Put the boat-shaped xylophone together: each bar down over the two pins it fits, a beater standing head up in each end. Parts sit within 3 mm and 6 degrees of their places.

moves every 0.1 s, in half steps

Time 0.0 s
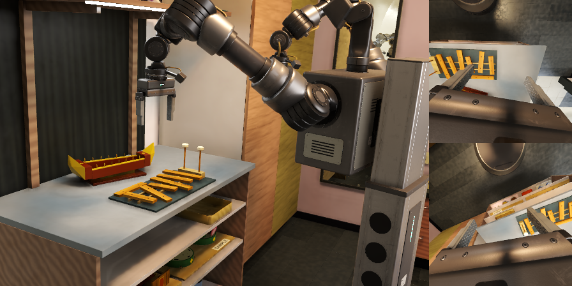C513 R562558661500600500434500425110e620460680 L461567590500600500434500425110e486488534

hold
R500496500 L500496500
R500486500e500486500 L500486500e500486500
R500472500e500472500 L500472500e500472500
R502460499e500460500 L502458499e500460500
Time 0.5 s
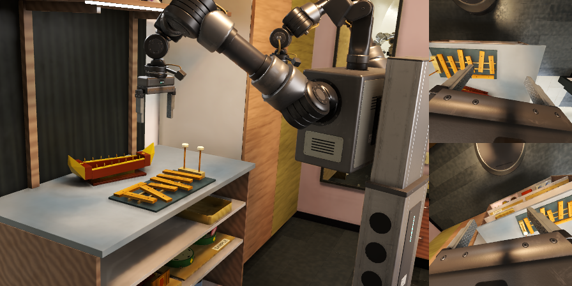C513 R562555661500600500434500425110e620458680 L461564590500600500434500425110e486485534

R502450499e504454498 L502450499e503454501
R502444499e505452498 L500444500e504448500
R500448500e504452498 L500448500e503450501
R500454500e500456500 L500454500e500456500
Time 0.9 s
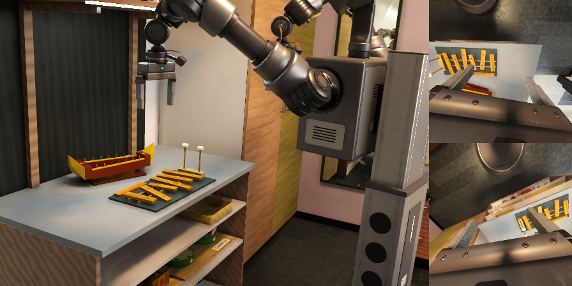C513 R562546660500600500434500425110e621448680 L461555590500600500434500425110e487476534

R498456501e500456500 L500456500e500456500
R500458500e498458501 L500460500e498458501
R500458500e498456501 L500458500e498456501
R502454499e500454500 L502454499e500456500
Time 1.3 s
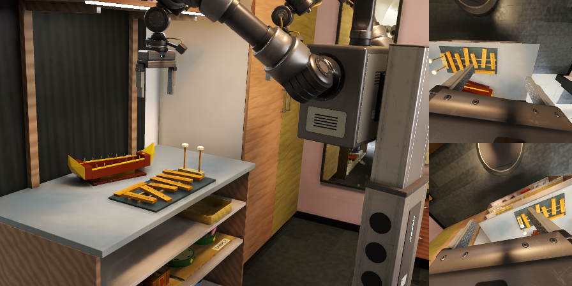C513 R562536660500600500434500425110e621440680 L461545590500600500434500425110e487467534

R500454500e500454500 L500454500e500454500
R500456500e500456500 L500456500e500456500
R500458500e498456501 L500458500e500456500
R500458500e498456501 L500456500e500456500
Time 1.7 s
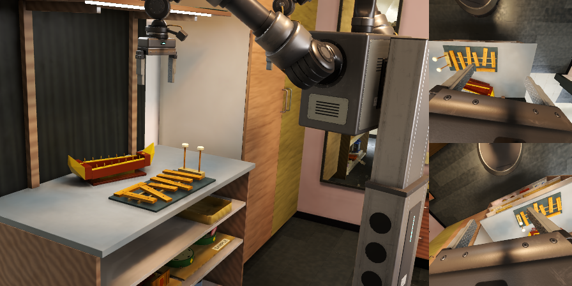C513 R562527660500600500434500425110e621431680 L461536590500600500434500425110e487458534

R500458500e498456501 L500458500e497456499
R501466502e495458502 L500466500e496462500
R501480502e495472502 L503480501e496476500
R500492500
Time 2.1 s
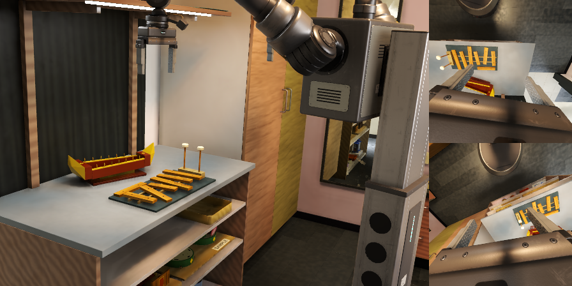C513 R562520661500600500434500425110e620423680 L461529590500600500434500425110e486451534

hold
hold
hold
hold
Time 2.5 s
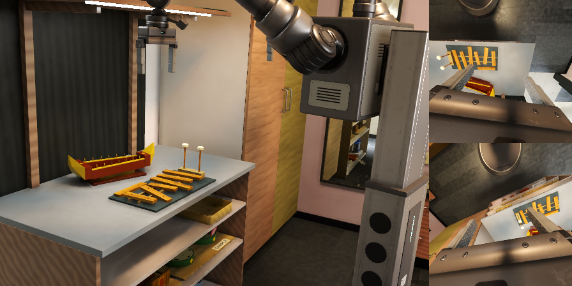C513 R562520661500600500434500425110e620423680 L461530590500600500434500425110e486451534

R505510502500508500460 L500498500
R510522507500516500460e492514526
R514536511500528500460e487526543
R515546515500536500460
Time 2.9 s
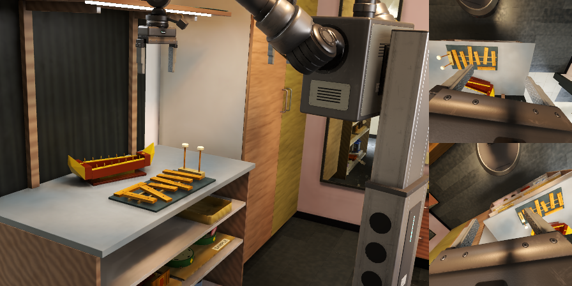C513 R563524661500600500427500432091e619425684 L461529590500600500434500425110e486451534

R518552516500540500460
R520552515500540500467
R521552512500540500500
R522554514500540500500
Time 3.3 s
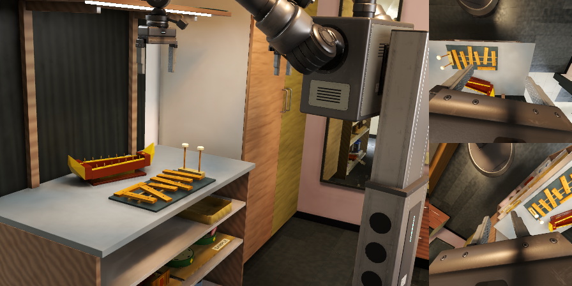C513 R567535664500600500411500454044e615430691 L461529590500600500434500425110e486451534

R520554515500542500500
R519554518500542500500
R518554516500542500500e480524520
R520554515500540500500
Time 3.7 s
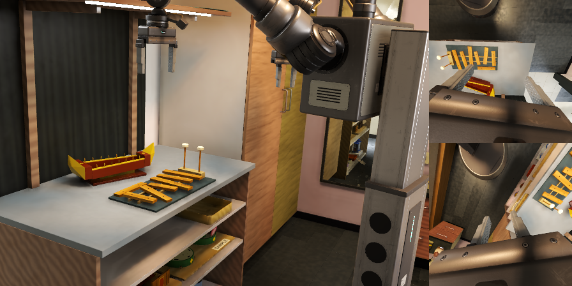C513 R571546668500600500402500482044e612436696 L461529590500600500434500425110e486451534

R519552513500540500500
R519552513500540500500e482550543
R520554515500542500500e481554546
R521554517500542500500e483550540
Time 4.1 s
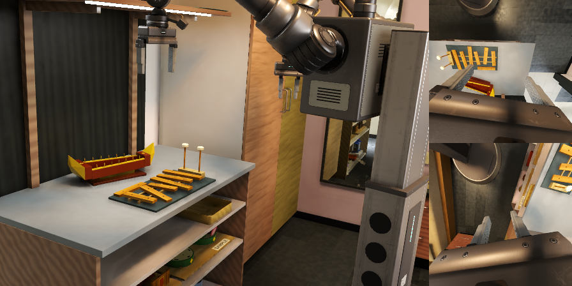C513 R575557670500600500401500510044e608445703 L461529590500600500434500425110e486451534

R521550517500540500500e488552541
R522548514501540502500e492556541
R523546516501542502500e494550536
R523544518500540500500e499552536
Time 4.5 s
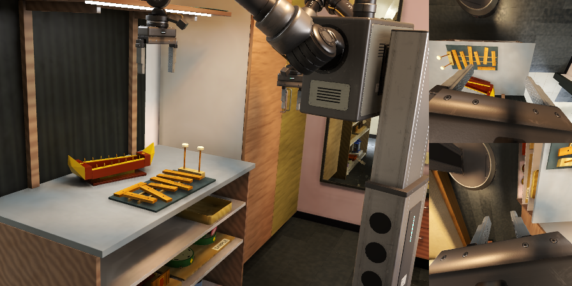C513 R579566674500600500407500538044e606455711 L461529590500600500434500425110e486451534

R523542518500540500500e503558540
R524542520500540500500
R525538522500542500500
R526536519500542500500e513546529
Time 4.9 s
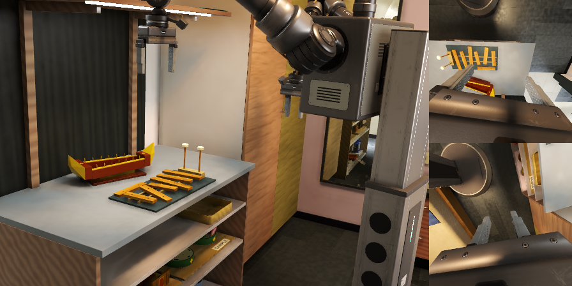C513 R584575678500600499422500562044e607465718 L461529590500600500434500425110e486451534

R526534519502540499500e517552534
R527534521502540499500
R528532523500540500500
R530530522500540500500e534550533
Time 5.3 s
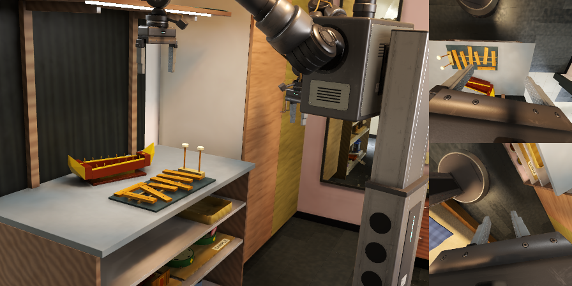C513 R589582682500600500442500582044e611474724 L461529590500600500434500425110e486451534

R530528522500542500500e539550533
R530526524500542500500e542542529
R530524524500542500500e545542526
R530524524500540500500e549544526
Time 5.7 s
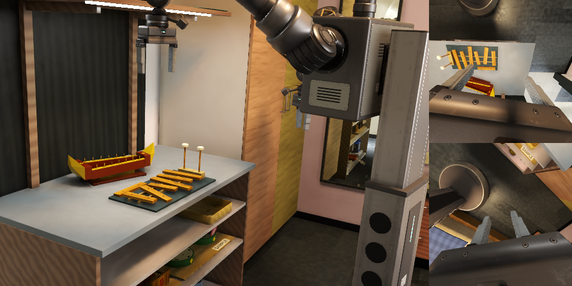C513 R595587686500600500468500595044e620484731 L461529590500600500434500425110e486451534

R530522524500540500500
R531520525500540500500
R533520525502542499500e552538518
R534518526502542499500
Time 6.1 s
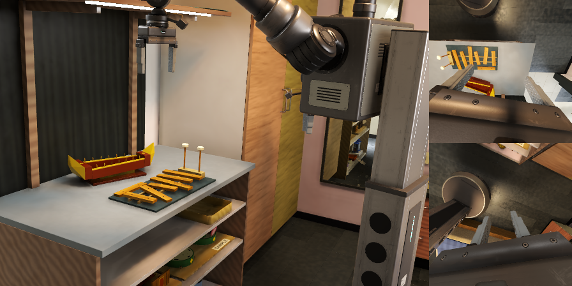C513 R601591691500600500496500600044e630491735 L461529590500600500434500425110e486451534

R533518525500540500500
R534516526500540500500
R536514526500540500500
R534512526500540500500e564520506
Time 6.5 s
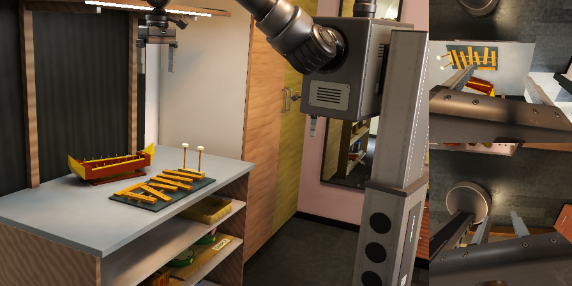C513 R608595696500600500524500597044e642495737 L461529590500600500434500425110e486451534

R535512528500542500500e570526504
R536510527500542500500e568524500
R536510527500540500500
R535508528502540499500
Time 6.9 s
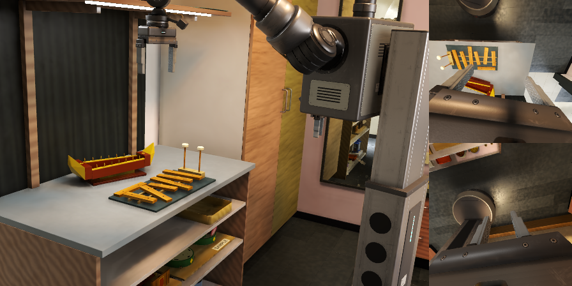C513 R615597702500600499550501586044e656500737 L461529590500600500434500425110e486451534

R537508529502540499500
R537506529500542500500
R536506527500542500500
R536508527500540500500
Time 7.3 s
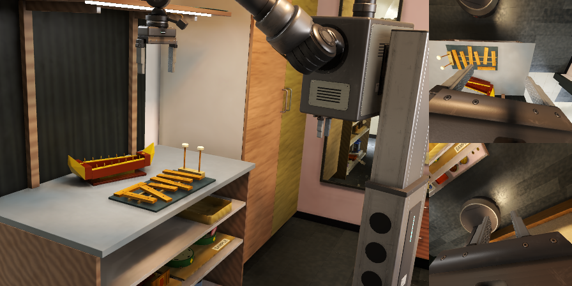C513 R622598708500600500573500568044e669501736 L461529590500600500434500425110e486451534

R537508529500540500500
R537508529500540500500e562518483
R537508529502542499500
R536508527502542499500
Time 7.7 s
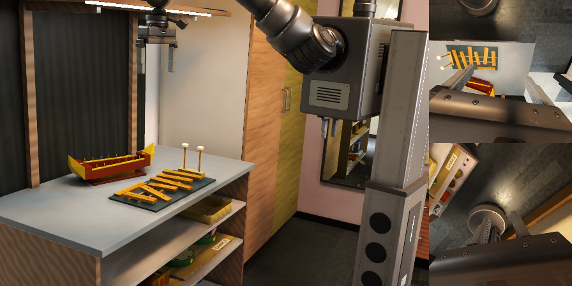C513 R630600713500600500589500545044e681504732 L461529590500600500434500425110e486451534

R536508527500540500500
R536506527500540500500
R537506529500540500500
R537508529500540500500
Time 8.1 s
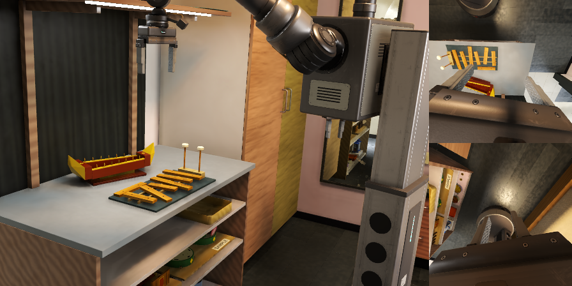C513 R637602719500600500598500518044e691506728 L461529590500600500434500425110e486451534

R536508527500540500500
R535508528502540499500
R528506523502532499500
R521504517500524500500
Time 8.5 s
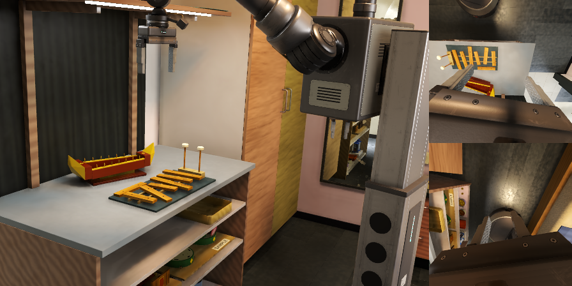C513 R644603725500600500600500492044e698507724 L461529590500600500434500425110e486451534

R510502508
R503500503500504500500
hold
hold
hold
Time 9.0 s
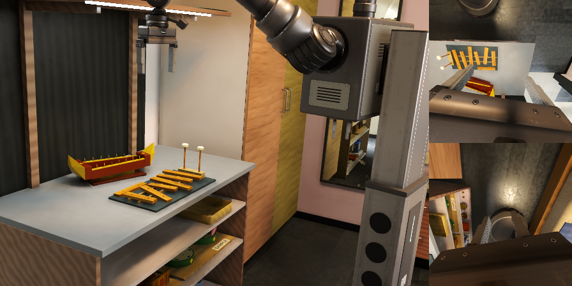C513 R645603726500600500599500487044e699507723 L461529590500600500434500425110e486451534

hold
B500500505
B500500512
B500500522
L498500496 B500500531
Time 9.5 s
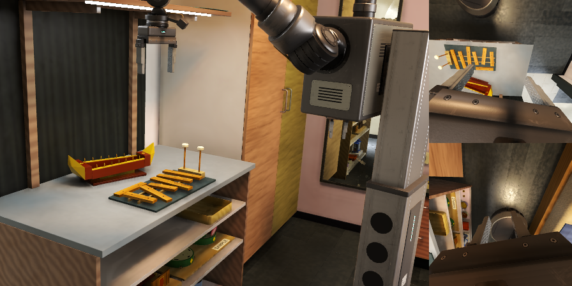C513 R641603727500600500600500490044e695507725 L461529585500600500437500423110e488451530

B500500540
R497500499 L500500496 B500500548
B500500555
L499500498 B500500562
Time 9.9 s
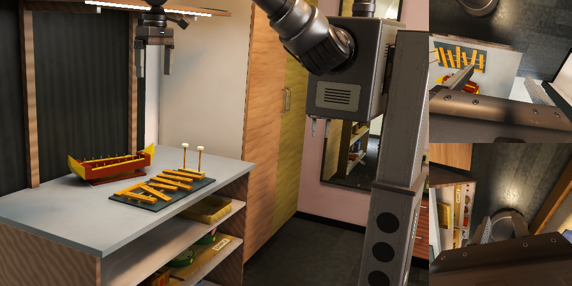C513 R620604728500600500600500504044e674507735 L462529563500600500448500415110e496451512

B500500567
L500500498 B500500572
R500498498 L502500498 B500500576
B500500579
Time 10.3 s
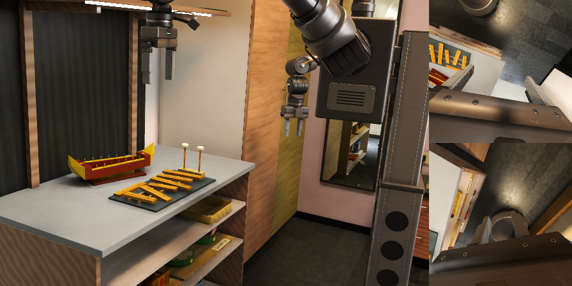C513 R593604726500600500598500522044e641507743 L468529534500600500465500406110e514451487

B500500581
R498500500 B500500583
L500500498 B500500583
R500500500 B500500582
